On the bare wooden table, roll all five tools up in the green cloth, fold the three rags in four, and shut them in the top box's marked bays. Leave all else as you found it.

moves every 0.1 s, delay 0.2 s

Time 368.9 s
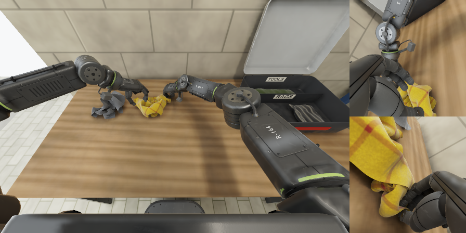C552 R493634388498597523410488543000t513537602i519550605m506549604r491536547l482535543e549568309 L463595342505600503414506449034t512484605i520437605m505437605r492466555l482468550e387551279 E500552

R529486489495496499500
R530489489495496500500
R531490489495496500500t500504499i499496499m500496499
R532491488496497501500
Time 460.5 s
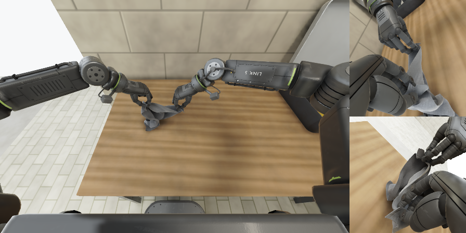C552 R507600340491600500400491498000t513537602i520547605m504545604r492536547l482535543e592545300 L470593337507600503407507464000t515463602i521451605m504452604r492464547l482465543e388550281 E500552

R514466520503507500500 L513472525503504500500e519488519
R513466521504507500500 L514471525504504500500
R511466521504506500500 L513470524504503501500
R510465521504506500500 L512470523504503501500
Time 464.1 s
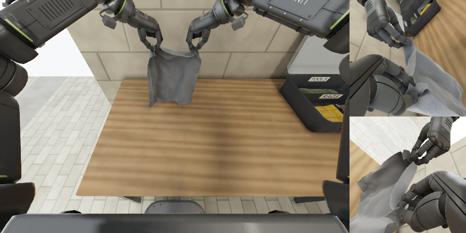C552 R518554366494598519403490521000t513537602i520547605m504545604r492536547l482535543e588525297 L481553366505598519403510478000t515463602i521451605m504452604r492464547l482465543e411533298 E500552

hold
hold
hold
hold
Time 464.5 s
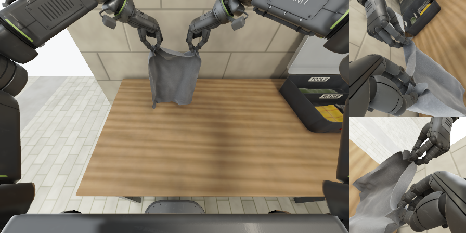C552 R518554366494598519403490521000t513537602i520547605m504545604r492536547l482535543e588525297 L481553366505598519403510478000t515463602i521451605m504452604r492464547l482465543e411533298 E500552

hold
hold
hold
hold
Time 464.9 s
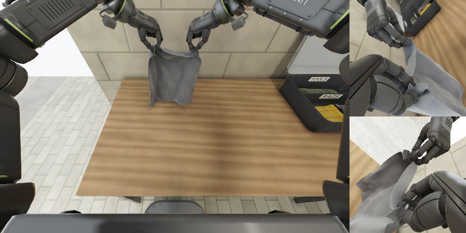C552 R518554366494598519403490521000t513537602i520547605m504545604r492536547l482535543e588525297 L481553366505598519403510478000t515463602i521451605m504452604r492464547l482465543e411533298 E500552

hold
hold
hold
hold
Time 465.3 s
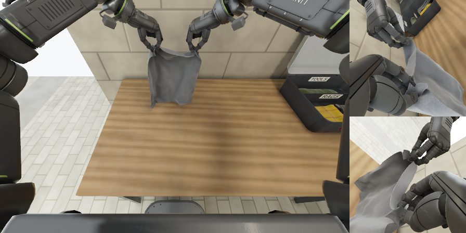C552 R518554366494598519403490521000t513537602i520547605m504545604r492536547l482535543e588525297 L481553366505598519403510478000t515463602i521451605m504452604r492464547l482465543e411533298 E500552

hold
hold
hold
hold
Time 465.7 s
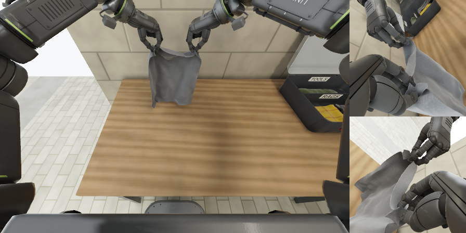C552 R518554366494598519403490521000t513537602i520547605m504545604r492536547l482535543e588525297 L481553366505598519403510478000t515463602i521451605m504452604r492464547l482465543e411533298 E500552

hold
hold
hold
hold
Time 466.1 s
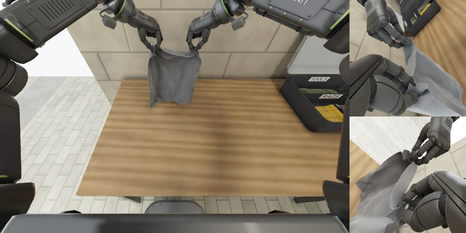C552 R518554366494598519403490521000t513537602i520547605m504545604r492536547l482535543e588525297 L481553366505598519403510478000t515463602i521451605m504452604r492464547l482465543e411533298 E500552

hold
hold
hold
hold
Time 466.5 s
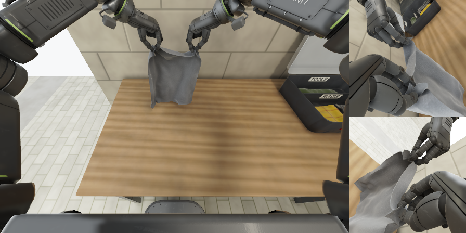C552 R518554366494598519403490521000t513537602i520547605m504545604r492536547l482535543e588525297 L481553366505598519403510478000t515463602i521451605m504452604r492464547l482465543e411533298 E500552

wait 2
R501498493 L500499493
R501498487 L500499486500501500500
R502497477 L501498477500502499500
R503496469500499500500 L501497469499503499500
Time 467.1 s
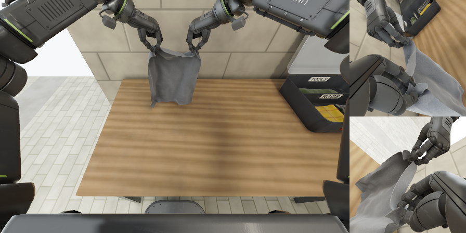C552 R518554365494598519403490521000t513537602i520547605m504545604r492536547l482535543e589525296 L481553365505598519403510478000t515463602i521451605m504452604r492464547l482465543e411533298 E500552

R504495464 L501496465499503499500
R504496463499498500500 L502497463499504500500
R504496463 L502498463498504500500
R504498463498498500500 L502498463498504500500e485497488
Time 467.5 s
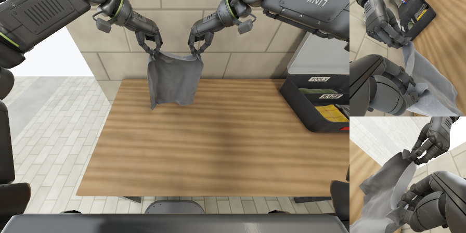C552 R519553356494598519403490521000t513537602i520547605m504545604r492536547l482535543e594523292 L481552356507598519403511480000t515463602i521451605m504452604r492464547l482465543e406533295 E500552

R505498463 L502499463498504499500
R505499462498499501500 L502499462498504499500
R505499462497499501500 L502500461497504499500
R504499461497498501500e516498482 L502499461497504500500
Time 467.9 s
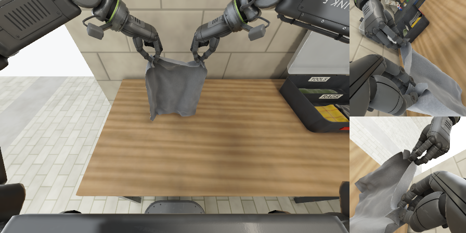C552 R521552345493598518402490519000t513537602i520547605m504545604r492536547l482535543e601523287 L482552344508598517402511484000t515463602i521451605m504452604r492464547l482465543e401533291 E500552

R504500460497498500500 L502500460497504500500
R504501458497498500500 L502501459497504500500
R505502458497498500500 L502502458497505500500
R505503459496498501500 L503502459497505500500e490500490
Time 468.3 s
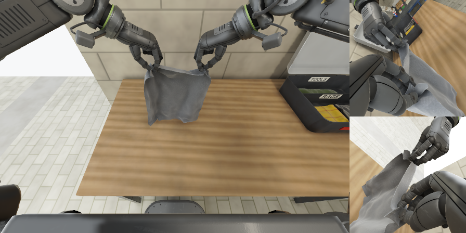C552 R522552332492599515402489518000t513537602i520547605m504545604r492536547l482535543e607522281 L482552332509599514401511488000t515463602i521451605m504452604r492464547l482465543e397533288 E500552

R505503463496498501500 L503503463496505500500e492500492
R505505468496498501500 L503504468496505499500e494501494
R506510474496499500500 L503510474495507499500e497505498
R506517480495499500500 L504517480495508500500
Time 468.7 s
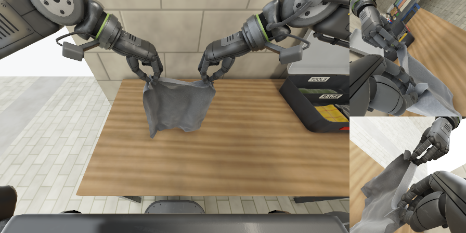C552 R524553320491599512402489517000t513537602i520547605m504545604r492536547l482535543e612523275 L483553320510599510401510493000t515463602i521451605m504452604r492464547l482465543e393533285 E500552

R506525487 L504525487496508500500
R506529494496500501500 L504529495497506500500
R506529506 L504529506498504500500
R505526517 L504526517
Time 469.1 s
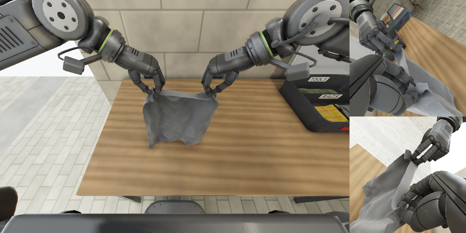C552 R526559314491599507402490516000t513537602i520547605m504545604r492536547l482535543e616526272 L485559313511599505401511501000t515463602i521451605m504452604r492464547l482465543e392536284 E500552

R504523526 L504523526
R502522531 L502522531
R501521531501499499500 L501522531e511509512
R500521530 L500522529
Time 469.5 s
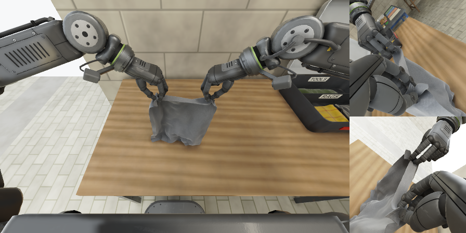C552 R527568319490599505402489517000t513537602i520547605m504545604r492536547l482535543e616530273 L486567319511599503401511503000t515463602i521451605m504452604r492464547l482465543e394540287 E500552

R500521528501498500500 L500521528
R500521528500498500500 L500521528
R500521528500498500500 L500521528
R500521528 L499522528
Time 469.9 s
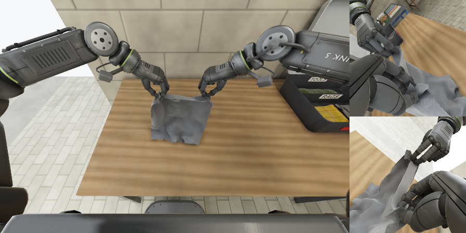C552 R527575329490599505402490515000t513537602i520547605m504545604r492536547l482535543e613533279 L486575329511599503401511503000t515463602i521451605m504452604r492464547l482465543e397543290 E500552

R500522528501499500500 L499522528
R500522528 L499522528
R500522528 L500521527
R500521528 L500522527e516510512
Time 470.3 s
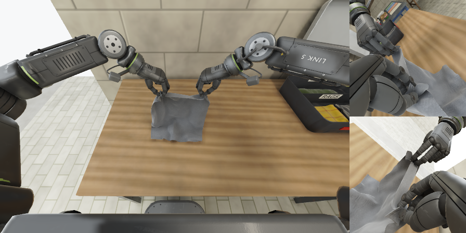C552 R527582339490599505401490513000t513537602i520547605m504545604r492536547l482535543e609536284 L486582338511599503401511503000t515463602i521451605m504452604r492464547l482465543e400548294 E500552

R499521527 L500522527e516508511
R499522527e483510517 L500522528
R500522527 L500521528
R500521528 L500521527
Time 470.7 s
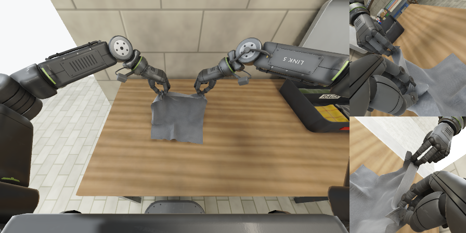C552 R527589348490599505401489513000t513537602i520547605m504545604r492536547l482535543e605540290 L486589348511599503401511503000t515463602i521451605m504452604r492464547l482465543e405551297 E500552

R500522528 L499522527
R500521527 L499521527
R500518522 L500518522
R500513517 L500513517
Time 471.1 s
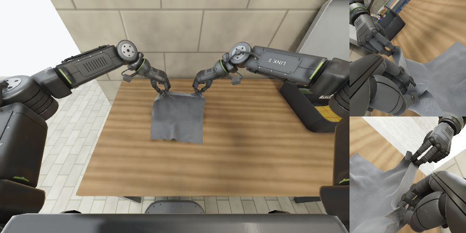C552 R527596357490599505401489513000t513537602i520547605m504545604r492536547l482535543e599544295 L486596357511599503401511503000t515463602i521451605m504452604r492464547l482465543e411554301 E500552

R500507510 L500508509
hold
L500500500
hold
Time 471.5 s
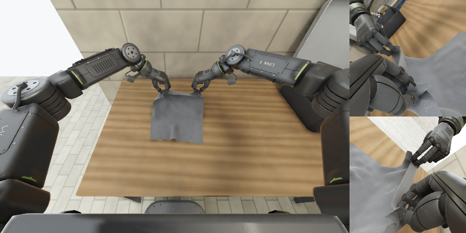C552 R527600363490599505401489513000t513537602i520547605m504545604r492536547l482535543e594547298 L486601362511599503401511503000t515463602i521451605m504452604r492464547l482465543e417557303 E500552

hold
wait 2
R499499494 L499499495
R498500489 L499500490500501500500
R497501481499500499500 L498501484499501501500
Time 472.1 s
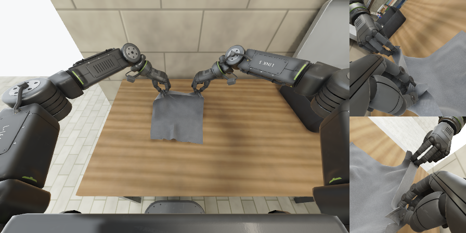C552 R527601363490599505401489513000t513537602i520547605m504545604r492536547l482535543e594548298 L486601363511599503401511503000t515463602i521451605m504452604r492464547l482465543e417558303 E500552

R497502475 L498502479499502501500
R497503472498500499500 L498504477499502501500
R496505471 L498505475499502501500
R496506471498500499500 L497506475499502501500
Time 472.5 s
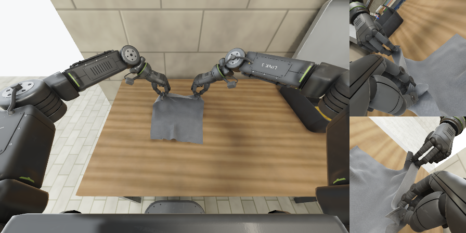C552 R526601358491599505401490513000t513537602i520547605m504545604r492536547l482535543e597547297 L486601358510599502401510504000t515463602i521451605m504452604r492464547l482465543e414558302 E500552

R496506471 L497507475499502501500e487498493
R497508472 L498509475499503501500e489499494
R497510472499500499500 L498510475e490502494
R497513473498500499500 L498512475499502501500e490505493
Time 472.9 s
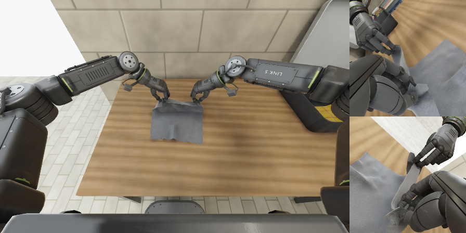C552 R525603349492600503401491513000t513537602i520547605m504545604r492536547l482535543e601545294 L485603350509600502401509506000t515463602i521451605m504452604r492464547l482465543e409558299 E500552

R496514473 L497513475499502501500
R496515474m500493496 L497515476498502501500
R496516475 L498515477499502501500
R497517476 L498516477
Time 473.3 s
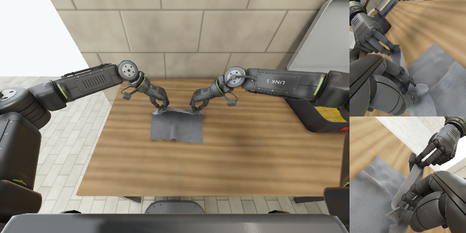C552 R524608340493600502401493514000t513537602i520547605m504545604r492536547l482535543e604545291 L484608343508600500401508509000t515463602i521451605m504452604r492464547l482465543e405559297 E500552

R497517476 L498517478
R497518477 L498519479499501500500
R497519478 L498519479
R497521479 L498520480500501500500
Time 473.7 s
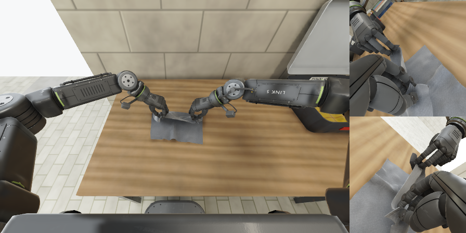C552 R523614333493600501401493514000t513537602i520547605m504545604r492536547l482535543e606546290 L484613336507600500401507510000t515463602i521451605m504452604r492464547l482465543e402561294 E500552

R497522479 L498521481500501500500
R497522480 L498522482e495506495
R497523481 L498522482500501500500
R497523482 L498522484500502500500
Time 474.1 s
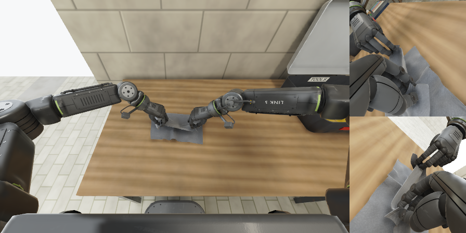C552 R523620326493600501401493514000t513537602i520547605m504545604r492536547l482535543e606547289 L483620330507600499401507511000t515463602i521451605m504452604r492464547l482465543e400564292 E500552

R498523483 L498522485
R498520486 L499519487
R499515489 L499516490500501500500
R499509493
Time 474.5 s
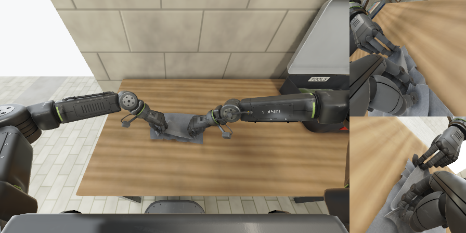C552 R522628321493600501401493514000t513537602i520547605m504545604r492536547l482535543e606549290 L483627325507600499401507513000t515463602i521451605m504452604r492464547l482465543e398566290 E500552

hold
L500501498
hold
hold
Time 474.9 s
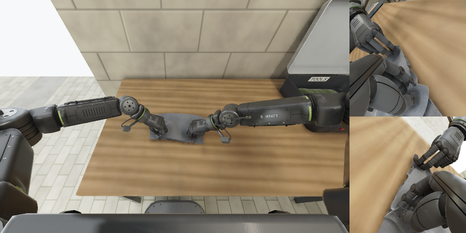C552 R522631319493600501401493514000t513537602i520547605m504545604r492536547l482535543e605550290 L482630323507600499401507513000t515463602i521451605m504452604r492464547l482465543e398568289 E500552

R501500498t501511496i498491497m501494497r500500501l500500501 L499500499t499490496i498508497m500506497
R502500498t501503499i498496499m501499499r500498502 L497500499t499491497m500505498
R504500498t500493502i499502500m501505501r500499505l501499504 L496499500t499495498i498505498m501503498r500500501l500500501
R504500498t499491502i499503500r500499507l501498506 L496499500t498504501i499501499m501499500r500503503l500501502
R504499499t499486502i500507500m500509501 L496499500t498511502i500496500m501495500r500502507l501502506
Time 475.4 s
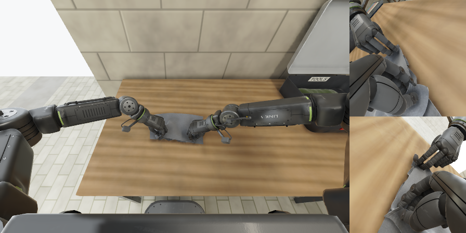C552 R522631319493600501401493514000t514537602i520547605m505546605r492535548l482535544e606550290 L482630323507600499401507514000t515463602i520450605m504451605r492464547l482465543e398568289 E500552

R504499499t499493501i500504500m500504500r500500504 L496500499i500497500m500496501l500501504
R504499499t500492500i500507500m500507500l500500502 L496500499t499512502i501492501m500493501r500500504
R504500498t500498500i500502500m500502500l500500501 L496499499t500505501i500497501m500497501r500500502l500500501
R504500498t500494500i500506500m500506500 L496499500t500507500i500494500m500494500
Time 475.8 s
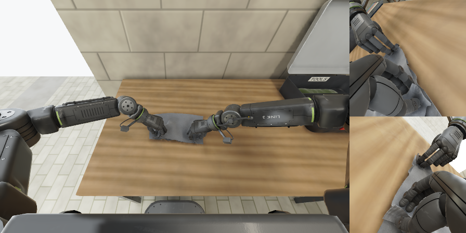C552 R524631319493600501401493514015t512525604i520553605m505553605r492534555l482533549e607551289 L481630323507600499401507513013t513473604i520448605m505447605r492466554l482466548e397568288 E500552

R504500498t500498500i500503500m500503500 L496499500t500501500i500499500m500499500r500500501
R504500498t500494500i500507500m500507500 L496500500t500506500i500494500m500494500l500500501
R504500498t500498500i500502500m500502500 L496500499t500501500i500499500m500498500
R504499498t500493500i500506500m500506500 L496500499t500507500i500494500m500493500
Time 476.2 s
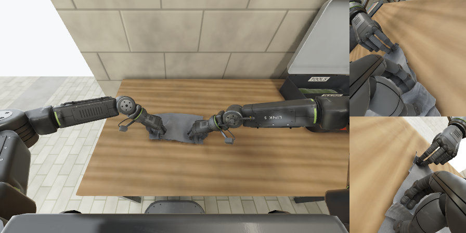C552 R525631319493600501401493514025t512521604i520558605m505559605r492534555l482533550e608551288 L479630324507600499401507514024t513479605i520442605m505442605r492466555l482467549e396568288 E500552

R503499499 L496499499t500506500i500494500l501501501
R502499499 Li500495500m500495500
hold
hold
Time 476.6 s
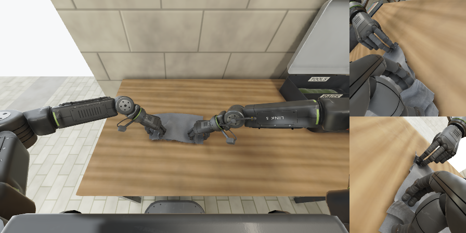C552 R526631319493600501401493513038t512514604i520565605m505565605r492534555l482533550e609551287 L478630324507600499401507513037t513485605i520436606m505436606r492466555l482467550e396568287 E500552

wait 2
R502493499500500499500t500499500i500501500m500501500 L498493500500499501500t500501500i500499500m500499500
R504486501t500498500i500502500m500502500 L496486500500497501500t500502500i500498500
R506476503499500498500i500502500 L493476500501495502500m500498500
R507469506499500498500 L492469500501494502500m500499500
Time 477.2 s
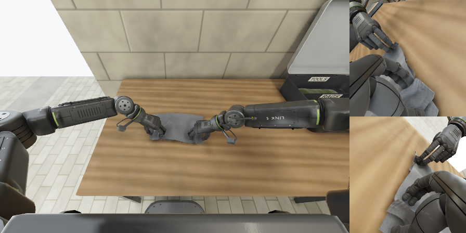C552 R526631319493600501401493514040t512513604i520565605m505566605r492534555l482533550e609551287 L478630324507600499401507513040t513487605i520434606m505434606r492466556l482467550e395568287 E500552

R508465510499500498500 L491466501501493502500e490481494
R508465515500500498500 L492466501500492501500e492481495
R508466521 L493468501500492501500e492480495
R507469525500499498500 L494471501500492501500e493484495
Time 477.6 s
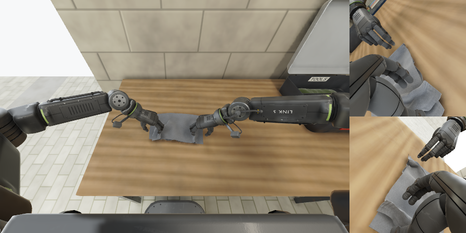C552 R529622321495600500401495514043t512512604i520567605m505567605r492534555l482533550e611548284 L475621324505600500400505507043t512489605i520433606m505432606r492466556l482467550e392563285 E500552

R506474524 L496476500500493501500
R504480519 L497482500
R502488512500500500500 L499489499500497500500
hold
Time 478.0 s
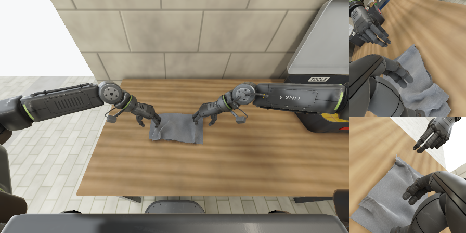C552 R531612328497600500401497513043t512511604i520567605m505567605r492534555l482533550e611544284 L473612325503600501400504498043t512489605i520433606m505432606r492466556l482467550e390558283 E500552

hold
L500499499
hold
hold
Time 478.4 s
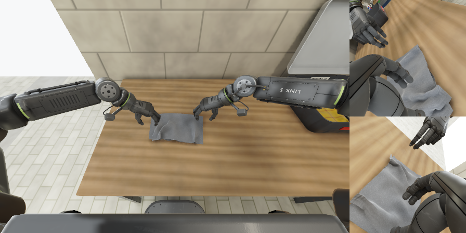C552 R532610331497600500401497513043t512511604i520567605m505567605r492534555l482533550e610544285 L473610325503600501400504496043t512489605i520433606m505432606r492466556l482467550e389557283 E500552

R493500507 L507501499
R485502515500499499500 L515503498500500501500
R473506526500498499500 L526508498500501501500
R465510533500497499500 L534513498
R460515535501497499500 L538518497500501501500
R460520533501496500500 L538522497500501501500
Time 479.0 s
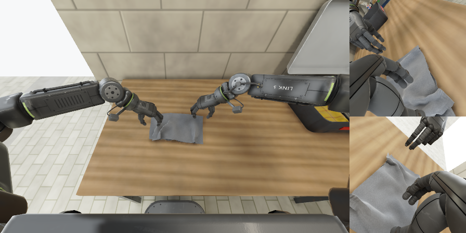C552 R528610336498600500401498512043t512511604i520567605m505567605r492534555l482533550e606544290 L477611325503600500400503496043t512489605i520433606m505432606r492466556l482467550e391557286 E500552

R461523527501496500500 L536525496e528509522
R463527522501497500500 L533528496500501500500
R465533517501497500500 L530533497500502500500
R468539514501497500500 L527537497
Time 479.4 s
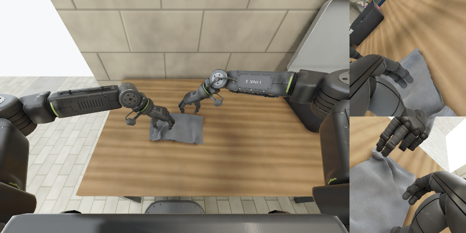C552 R516616346498600499400499508043t512511604i520567605m505567605r492534555l482533550e592549300 L489617324501600500400501497043t512489605i520433606m505432606r492466556l482467550e400560293 E500552

R474538509501497500500 L521535498
R481531505 L515528498
R489520501 L509517498501501499500
hold
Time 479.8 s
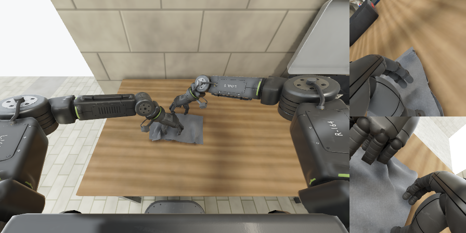C552 R505628351499600499400499504043t512511604i520567605m505567605r492534555l482533550e579558306 L498628324501600499400501499043t512489605i520433606m505432606r492466556l482467550e408566297 E500552

R498503499
hold
hold
hold
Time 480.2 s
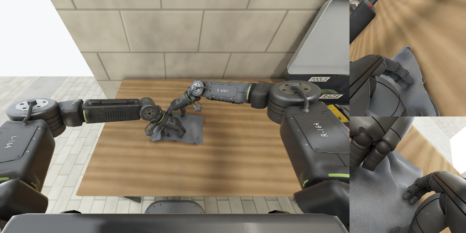C552 R502633352499600500400499504043t512511604i520567605m505567605r492534555l482533550e576561306 L500633323502600500400502500043t512489605i520433606m505432606r492466556l482467550e411569298 E500552

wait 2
R500500499 L500501499
R500502499 L500502499
R500503499 L500503499
R500503499 L501503499
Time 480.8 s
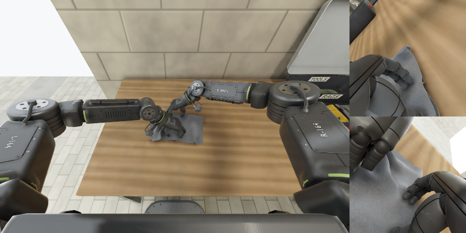C552 R502633352499600500400499504043t512511604i520567605m505567605r492534555l482533550e576561306 L500633323502600500400502500043t512489605i520433606m505432606r492466556l482467550e410569298 E500552

R500503498 L501503499
R500504498 L500503499
R500504499 L500503499
R500504499
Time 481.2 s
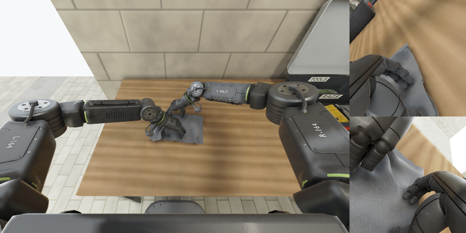C552 R502634352499600500400499504043t512511604i520567605m505567605r492534555l482533550e576562307 L500634324502600500400502500044t513489605i520433606m505432606r492466556l482467550e411569298 E500552

hold
hold
Lm500501500
Rt501506500i500498500m500498500 Lt501494499i500503499m500503499l500500499
Rt501511499i500495500m500495499r500500498l500500498 Lt501489499i500505499m500505499r500500498l500500498
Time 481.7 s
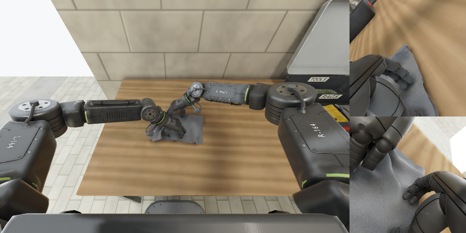C552 R502635353499600500400499504043t512511604i520567605m505567605r492534555l482533550e575563307 L500634324502600500400502500044t512489605i520433606m505433606r492466556l482467550e411569299 E500552

Rt501514499i500494500m500494499 Lt501486498i500506499m500506498
R500502499t501515498i499493499m500493499r500500498l501500498 Lt501486498i499507500m500506499r500500497l501500498
Rt501512498i499492499m500493499r500500498l501500498 Lt501487498i499507500m500506499l501500498
R501502499t501506499r500500498 Lt500493499r500500498
Rt500501500i500496500m500497500r500500498l500500498 Lt500498500m500503500r500500498l500500498
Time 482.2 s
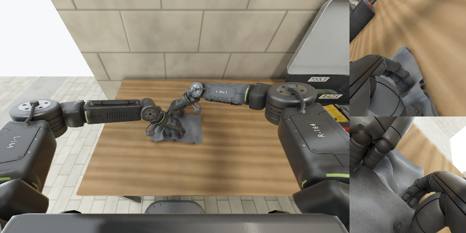C552 R502635353499600500400499504027t513523603i520563605m505561604r492534554l482533548e575563307 L500634324502600500400502500027t513478603i520438605m505439604r492466553l482467548e411569299 E500552

R501502499t500498501 Lt500501501i500503500m500502501r500500498l500500498
Rt500497501i501499500m500501501 Lt500503501m500501501r500500498
Rt499493502i501500501m500501501r500500504l500500504 Lt500501501i500503500m500501501r500499498l500499499
Rt499498501m500500501 L499502499500500501500i500503500m500501500
Rt500504500i500498500m500497500r500500501l500500501 L499503499t500499500i500504500m500502500l500499500
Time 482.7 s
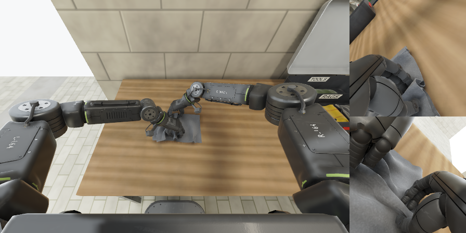C552 R502635353498600500400498504017t513528603i519558605m505556604r492534551l482533546e575563307 L500634324502600500400502500017t513473603i519442605m505444604r492467550l482467545e411570298 E500552

Rt501511497i499494498m500494498r500500498l500500498 Lt500494499i500506499m500505499r500499499l500499500
Rt501515495i499491498m500492497 L499502499t501491497i500508498m500506498l500499499
R500503499t501514495i499492498m500493497r500500498l501500498 Lt501486495i499510497m499507497
Rr500500498l501501498 L499502499t501487496m499506498r499499499
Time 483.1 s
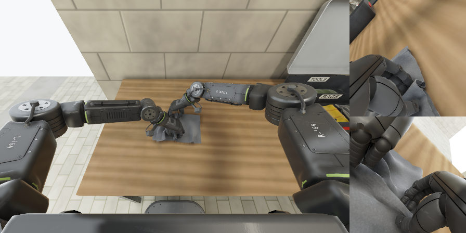C552 R502635353498600500400498504013t513530603i520556605m505554604r492534553l482533548e575563307 L500634324502600500400502500014t513472603i519445605m505446604r492466549l482466545e411570299 E500552

Rt500508497i500494499m499495499r500500498 Lt501491497i499506499m500505499l500500499
Rt500508497r500500498l500500498 L500502499t501491497m500505499r500499499
Ri499494499m500494499r500500498l500500498 Lt501491496i500506498m500506498
Ri499495499r500500498 Lt501492498i500505499m500505499
Rt499506498m500496499r500501498l500501499 Lt501495498i500503499m500504499
